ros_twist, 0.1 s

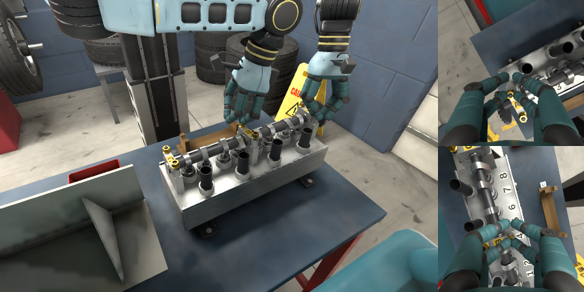R 419 44 196, -7 -28 -96, -96 26 0, 0, tips 19 -8 129, 19 8 128, -19 7 128, -19 -7 128. L 490 235 192, 25 -14 -96, -47 -88 0, 4, tips 19 10 131, 19 -10 131, -19 -13 132, -19 11 132. Base. Camera 796 -202 509, -66 35 -66, 48 88 0

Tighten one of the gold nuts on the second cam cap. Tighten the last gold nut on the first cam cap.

right_twist: {linear: {x: -0.022, y: 0.024, z: -0.001}, angular: {x: -0.03, y: -0.02, z: -1.99}}
right_gripper: {position: 0.000}
right_thumb: {thumb_x: 0.000, thumb_y: 0.000, thumb_z: 0.000}
right_index: {index_x: 0.000, index_y: 0.000, index_z: 0.000}
right_middle: {middle_x: 0.000, middle_y: -0.016, middle_z: -0.005}
right_ring: {ring_x: 0.000, ring_y: 0.025, ring_z: -0.010}
left_twist: {linear: {x: -0.026, y: -0.017, z: -0.001}, angular: {x: 0.03, y: -0.03, z: -1.96}}
left_gripper: {position: 0.004}
left_thumb: {thumb_x: 0.000, thumb_y: 0.000, thumb_z: 0.000}
left_index: {index_x: 0.000, index_y: 0.000, index_z: 0.000}
left_middle: {middle_x: 0.000, middle_y: 0.010, middle_z: -0.005}
left_ring: {ring_x: 0.000, ring_y: -0.006, ring_z: -0.010}
cmd_vel: {linear: {x: 0.000, y: 0.000}, angular: {z: 0.00}}
